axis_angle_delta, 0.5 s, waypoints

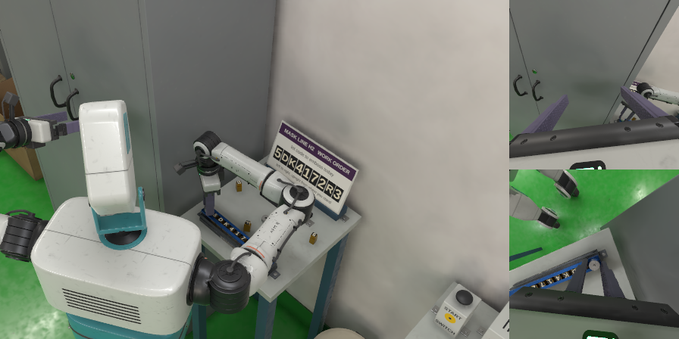R 474 -65 66, 0 0 -100, 88 47 0, 32. L 392 257 404, 85 -38 -37, -26 -90 34, 128. Base. Camera -614 -406 1405, 68 13 -72, 24 -97 5

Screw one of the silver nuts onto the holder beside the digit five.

right position: 0.0 0.0 0.0; rotation: 0.14 -0.16 0.98 0.1; gripper: 0.0
base: 0.0 0.0 0.0
